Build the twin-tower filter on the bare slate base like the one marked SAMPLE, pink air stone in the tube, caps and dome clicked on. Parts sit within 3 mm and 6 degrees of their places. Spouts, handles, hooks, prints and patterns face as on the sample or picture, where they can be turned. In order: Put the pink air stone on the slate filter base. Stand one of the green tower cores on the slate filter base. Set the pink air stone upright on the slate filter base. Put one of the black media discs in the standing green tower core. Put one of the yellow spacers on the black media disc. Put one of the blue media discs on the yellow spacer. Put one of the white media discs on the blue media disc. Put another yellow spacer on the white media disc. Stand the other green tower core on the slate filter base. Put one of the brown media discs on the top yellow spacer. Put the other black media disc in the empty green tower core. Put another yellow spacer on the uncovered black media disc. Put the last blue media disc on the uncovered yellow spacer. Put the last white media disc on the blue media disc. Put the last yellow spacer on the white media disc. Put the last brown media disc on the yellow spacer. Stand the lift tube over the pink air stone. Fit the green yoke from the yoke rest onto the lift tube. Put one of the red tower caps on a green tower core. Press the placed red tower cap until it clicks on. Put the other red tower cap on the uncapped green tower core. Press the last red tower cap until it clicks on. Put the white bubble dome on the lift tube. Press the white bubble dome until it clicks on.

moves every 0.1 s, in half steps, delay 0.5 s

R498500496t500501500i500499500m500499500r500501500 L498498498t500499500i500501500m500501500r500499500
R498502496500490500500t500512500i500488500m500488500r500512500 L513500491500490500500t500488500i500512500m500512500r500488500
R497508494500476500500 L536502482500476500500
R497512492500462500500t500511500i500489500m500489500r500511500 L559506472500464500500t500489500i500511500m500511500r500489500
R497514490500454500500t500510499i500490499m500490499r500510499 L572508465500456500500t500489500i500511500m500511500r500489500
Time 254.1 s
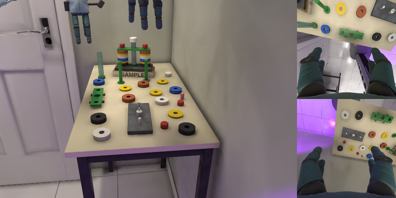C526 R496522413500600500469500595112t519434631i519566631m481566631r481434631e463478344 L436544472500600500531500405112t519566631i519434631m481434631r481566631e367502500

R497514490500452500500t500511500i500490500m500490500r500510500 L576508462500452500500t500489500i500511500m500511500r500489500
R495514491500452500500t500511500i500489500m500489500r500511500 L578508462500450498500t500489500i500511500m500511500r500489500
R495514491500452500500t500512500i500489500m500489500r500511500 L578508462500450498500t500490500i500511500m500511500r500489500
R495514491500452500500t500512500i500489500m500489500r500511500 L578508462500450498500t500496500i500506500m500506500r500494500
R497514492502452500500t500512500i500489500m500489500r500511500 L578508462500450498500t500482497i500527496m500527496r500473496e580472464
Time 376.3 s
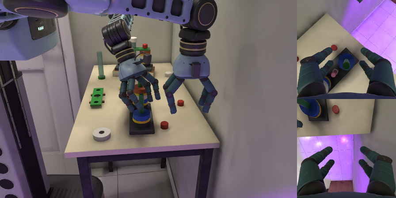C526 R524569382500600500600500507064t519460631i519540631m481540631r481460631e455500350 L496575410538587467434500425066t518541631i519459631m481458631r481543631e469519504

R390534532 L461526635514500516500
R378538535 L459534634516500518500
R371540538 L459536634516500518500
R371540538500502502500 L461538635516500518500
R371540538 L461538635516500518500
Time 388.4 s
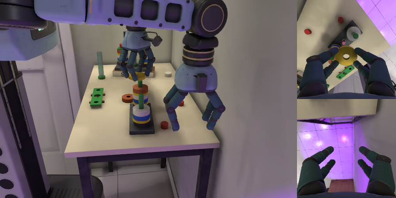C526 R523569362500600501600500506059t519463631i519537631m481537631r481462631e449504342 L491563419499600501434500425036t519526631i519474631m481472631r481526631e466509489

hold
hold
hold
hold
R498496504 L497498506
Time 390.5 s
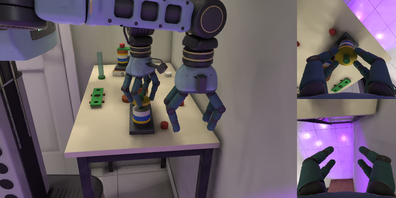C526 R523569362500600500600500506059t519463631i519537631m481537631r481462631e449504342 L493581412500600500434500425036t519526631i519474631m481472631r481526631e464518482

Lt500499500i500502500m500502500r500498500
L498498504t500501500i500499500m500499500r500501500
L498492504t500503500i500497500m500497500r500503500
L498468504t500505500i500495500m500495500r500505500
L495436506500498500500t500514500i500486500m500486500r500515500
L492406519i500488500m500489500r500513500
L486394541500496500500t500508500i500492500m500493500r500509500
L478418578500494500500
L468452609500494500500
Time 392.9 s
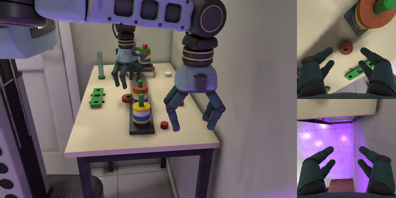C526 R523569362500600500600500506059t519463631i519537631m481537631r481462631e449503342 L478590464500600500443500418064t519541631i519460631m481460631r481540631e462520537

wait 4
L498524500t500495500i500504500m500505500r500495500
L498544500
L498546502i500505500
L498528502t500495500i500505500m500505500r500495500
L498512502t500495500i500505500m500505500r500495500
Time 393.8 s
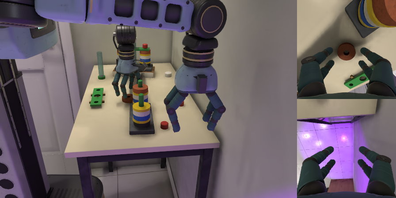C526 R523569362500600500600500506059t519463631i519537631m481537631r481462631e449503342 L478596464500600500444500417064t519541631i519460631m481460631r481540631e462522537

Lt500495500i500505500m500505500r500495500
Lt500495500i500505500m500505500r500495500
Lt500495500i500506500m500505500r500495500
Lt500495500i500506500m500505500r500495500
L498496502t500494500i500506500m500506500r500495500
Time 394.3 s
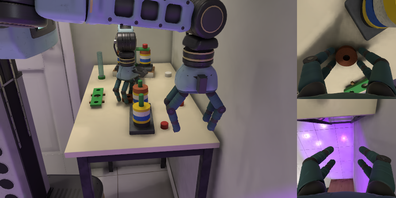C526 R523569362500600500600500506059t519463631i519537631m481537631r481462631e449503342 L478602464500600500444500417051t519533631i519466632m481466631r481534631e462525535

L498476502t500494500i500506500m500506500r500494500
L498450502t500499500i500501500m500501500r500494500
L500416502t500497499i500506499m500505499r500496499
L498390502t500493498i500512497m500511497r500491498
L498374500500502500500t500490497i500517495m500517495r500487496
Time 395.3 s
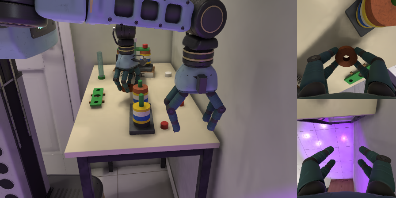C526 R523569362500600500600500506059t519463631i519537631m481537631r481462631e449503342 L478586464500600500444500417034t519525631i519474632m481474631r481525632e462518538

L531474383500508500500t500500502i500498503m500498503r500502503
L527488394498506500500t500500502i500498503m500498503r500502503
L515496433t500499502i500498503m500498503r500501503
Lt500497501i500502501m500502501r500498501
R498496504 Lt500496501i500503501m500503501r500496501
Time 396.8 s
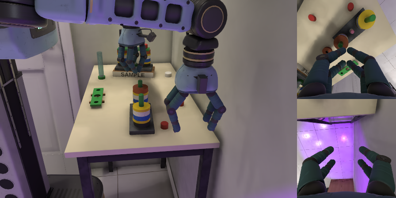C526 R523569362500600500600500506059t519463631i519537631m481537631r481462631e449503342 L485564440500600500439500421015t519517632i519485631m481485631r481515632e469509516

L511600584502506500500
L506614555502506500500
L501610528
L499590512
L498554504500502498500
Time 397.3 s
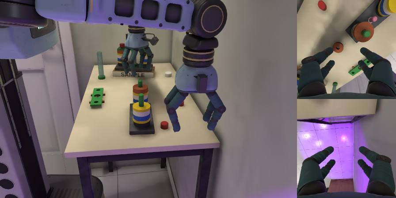C526 R523569362500600500600500506059t519463631i519537631m481537631r481462631e449503342 L489574463500600499436499423063t519540631i519461631m481461631r481540631e463513536

L498524502
hold
hold
hold
L498522502t500495500i500505500m500505500r500495500
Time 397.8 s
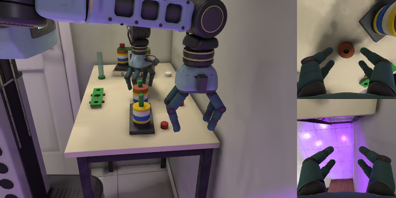C526 R523569362500600500600500506059t519463631i519537631m481537631r481462631e449503342 L490595470500600500434500425064t519540631i519460631m481460631r481540631e461522539

L498544502
L498546502t500495500m500505500r500495500
L498530502t500495500i500505500m500505500r500495500
Lt500495500i500505500m500505500r500495500
Lt500495500i500505500m500505500r500495500
Lt500495500i500505500m500505500r500495500
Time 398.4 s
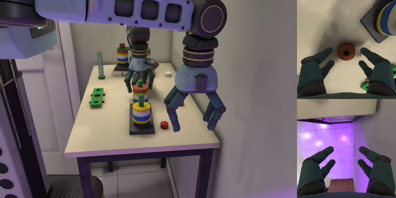C526 R523569362500600500600500506059t519463631i519537631m481537631r481462631e449503342 L490597470500600500433500425060t519538631i519462631m481462631r481539631e461524538

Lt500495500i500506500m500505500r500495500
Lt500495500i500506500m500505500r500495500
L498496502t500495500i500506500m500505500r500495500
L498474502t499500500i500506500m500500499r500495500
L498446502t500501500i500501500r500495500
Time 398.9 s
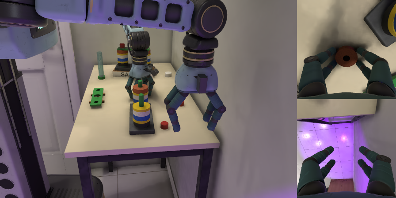C526 R523569362500600500600500506059t519463631i519537631m481537631r481462631e449503342 L490602470500600500433500425046t519531631i519469631m481469631r481532631e461526538

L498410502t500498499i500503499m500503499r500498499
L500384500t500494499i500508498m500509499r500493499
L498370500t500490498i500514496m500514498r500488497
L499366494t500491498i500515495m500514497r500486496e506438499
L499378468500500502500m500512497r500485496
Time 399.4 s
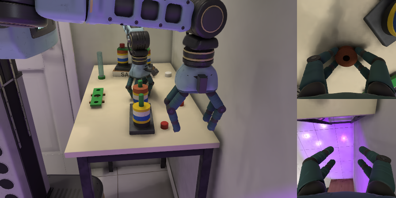C526 R523569362500600500600500506059t519463631i519537631m481537631r481462631e449503342 L490601470500600500433500425037t519528631i519474632m481472631r481526631e461524539

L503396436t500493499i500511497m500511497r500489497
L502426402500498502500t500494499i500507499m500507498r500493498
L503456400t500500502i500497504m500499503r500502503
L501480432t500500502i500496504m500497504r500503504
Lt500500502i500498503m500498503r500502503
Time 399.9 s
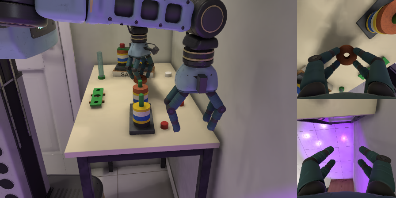C526 R523569362500600500600500506059t519463631i519537631m481537631r481462631e449503342 L490576470501600500433500425019t519519629i519484629m481482629r481517629e461513540

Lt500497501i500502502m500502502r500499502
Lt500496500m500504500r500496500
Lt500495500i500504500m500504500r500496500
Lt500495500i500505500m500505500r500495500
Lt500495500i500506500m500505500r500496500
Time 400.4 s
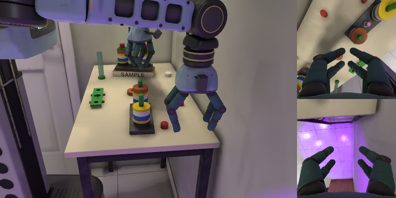C526 R523569361500600500600500506059t519463631i519537631m481537631r481462631e449503342 L491564453500600500434500425012t519516631i519488630m481486630r481513630e467509526

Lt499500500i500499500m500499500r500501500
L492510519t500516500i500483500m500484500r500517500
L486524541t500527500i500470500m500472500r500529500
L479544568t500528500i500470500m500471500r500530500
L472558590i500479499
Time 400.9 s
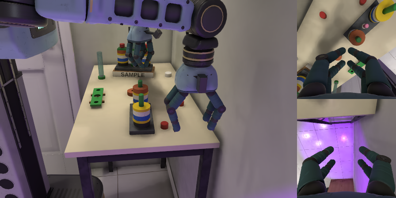C526 R523569362500600500600500506059t519463631i519537631m481537631r481462631e449503342 L491564453500600500434500425001t519509631i519492631m481491631r481508631e467509526

L469570599
L469578601502502500500t500503500
L473576582
L482572556
L489552529
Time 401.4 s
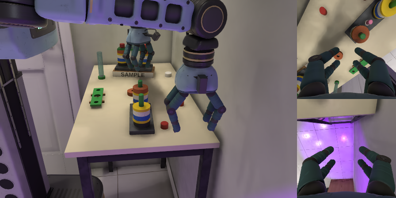C526 R523569362500600500600500506059t519463631i519537631m481537631r481462631e449503342 L489569460500600500434500425051t519535631i519467632m481467632r481533632e464512535

L495530513
hold
hold
hold
L492512503
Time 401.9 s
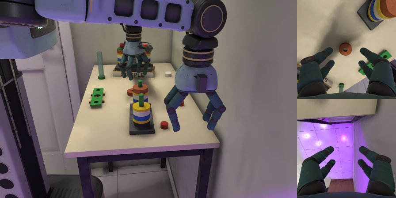C526 R523569362500600500600500506059t519463631i519537631m481537631r481462631e449503342 L484584477500600500433500425063t518540631i519460631m481461631r481540631e456518548

L487528507
L487544507498500500500
L491552505
L496550504
L498544502
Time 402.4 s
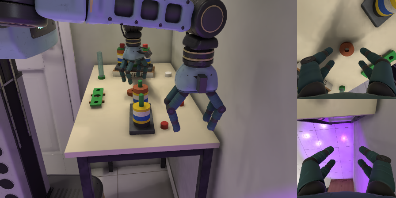C526 R523569362500600500600500506059t519463631i519537631m481537631r481462631e449503342 L483587478500600500433500425063t518540631i519460631m481461631r481540631e456518548

L498528500
hold
hold
hold
L498510502t500495500i500505500m500505500r500495500
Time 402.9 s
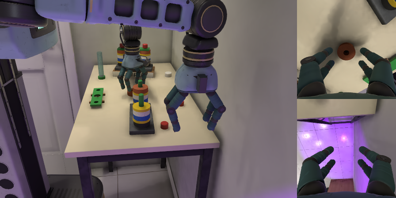C526 R523569362500600500600500506059t519463631i519537631m481537631r481462631e449503342 L482597479500600500433500425063t518540631i519460631m481461631r481540631e455523548

L498522504
L498524504i500505500m500505500r500495500
L498516502t500495500i500505500m500505500r500495500
Lt500495500i500505500m500505500r500495500
Lt500495500i500505500m500505500r500495500
Lt500495500i500505500m500505500r500495500
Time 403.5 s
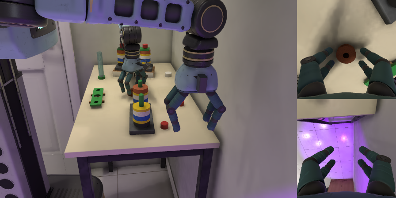C526 R523569362500600500600500506059t519463631i519537631m481537631r481462631e449503342 L482600479500600500433500425059t518538631i519462631m481462631r481539631e455524548

Lt500495500i500505500m500505500r500495500
Lt500494500i500505500m500505500r500495500
Lt500494500i500505500m500505500r500495500
Lt500499500i500505500m500506500r500495500
Li500499500m500500499r500495500
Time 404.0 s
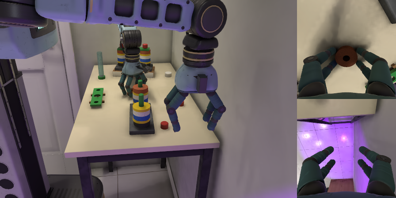C526 R523569362500600500600500506059t519463631i519537631m481537631r481462631e449503342 L482603479500600500433500425044t518530631i519469631m481470631r481531631e455525547

L498496502t500498500i500501500m500502500r500499500
L498490502t500490497i500510497m500511497r500490497
L498482502t500485495i500520494m500520494r500482494
L498476502t500486495i500521493m500521493r500481493
L498480500i500520494m500521493r500483494
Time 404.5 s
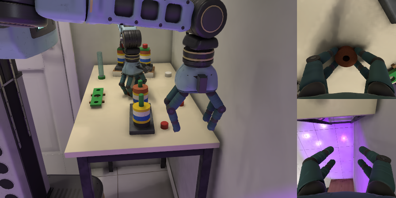C526 R523569362500600500600500506059t519463631i519537631m481537631r481462631e449503342 L482603479500600500433500425037t519527632i519473631m481473632r481526631e455525547

Lm500521493r500483494
L498494500i500521493
Lt500487496m500522493r500482494
L498498502i500522493
Lm500523492r500481494
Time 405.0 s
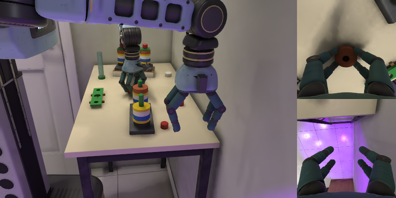C526 R523569362500600500600500506059t519463631i519537631m481537631r481462631e449503342 L482599479500600500433500425032t519523630i519474631m481475631r481523630e455524548

L498484502t499486496r500480493
L498456502
L500420500e504462502
L498392496
L502380478t499484495i500525491m500525491r500478492
L505386452502498500500t499483494i500526490m500527489r500476490
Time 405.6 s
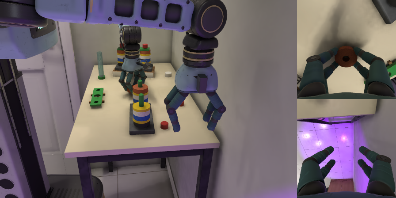C526 R523569362500600500600500506059t519463631i519537631m481537631r481462631e449503342 L482599479500600500433500425032t519523630i519475631m481475631r481523631e455523548

L511404421
L515426393
L517446377r500476491
L518462369
L518470367
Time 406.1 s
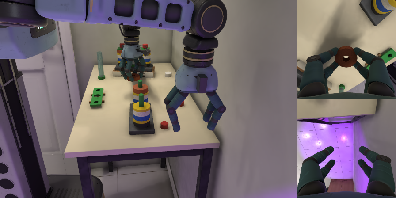C526 R523569362500600500600500506059t519463631i519537631m481537631r481462631e449503342 L482580477500600499433500425031t519523630i519475631m481475631r481523630e457515548

L518474367
L518476367
L518478367
L518486367
L518498367498498498500
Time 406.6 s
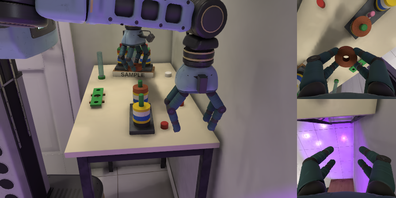C526 R523569362500600500600500506059t519463631i519537631m481537631r481462631e449503342 L486567454500600501434501425031t519523630i519475631m481475631r481523630e467510525

L516518387
L511538419
L507544454
hold
hold
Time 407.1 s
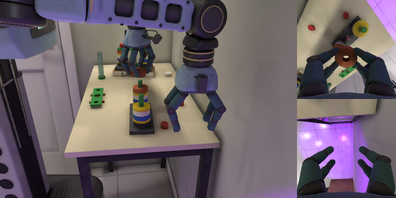C526 R523569362500600500600500506059t519463631i519537631m481537631r481462631e449503342 L491563426499600501434500425031t519523630i519475631m481475631r481523630e468509495

hold
L498500502
hold
L498502502
L498508504
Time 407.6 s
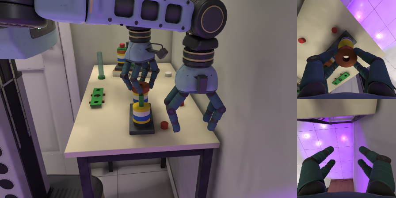C526 R523569362500600500600500506059t519463631i519537631m481537631r481462631e449503343 L493569411499600501435500424031t519523630i519475631m481475631r481523630e464512482

L498516504
L498524504
L498530502
L498542502
L498552502
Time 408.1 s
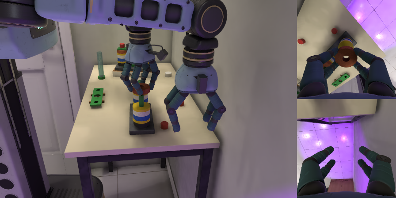C526 R523569362500600500600500506059t519463631i519537631m481537631r481462631e449503342 L493569411500600501435501424031t519523630i519475631m481475631r481523630e464512482

L498548504
L498536504
L498518502
hold
hold
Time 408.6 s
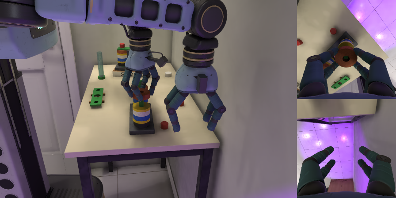C526 R523569362500600500600500506059t519463631i519537631m481537631r481462631e449503342 L493576411500600501435501424031t519523630i519475631m481475631r481523630e464516482

hold
Lt499485495m501526490r501477491
Lt500493499i500512497m500513497r500489497
L498498504t500501500i500499500m500499500r500501500
Lt500502500i500498500m500498500r500502500
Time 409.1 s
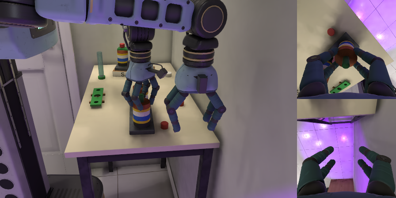C526 R523569362500600500600500506059t519463631i519537631m481537631r481462631e449503342 L493582411500600501435501424032t519523631i519475631m481475631r481523631e463518482

L498494504t500504500i500496500m500496500r500504500
L498472504t500512500i500489500m500489500r500512500
L499444506500498500500t499526499i500474499m500475499r500527499
L504416523500496500500t499522500i500479500m500479500r500523500
L510400541500492500500t500513500i500487500m500487500r500514500
L517400566500492500500t500502500i500497500
L521408585500490500500
L526422599500490502500
L529432608500490502500m500501500
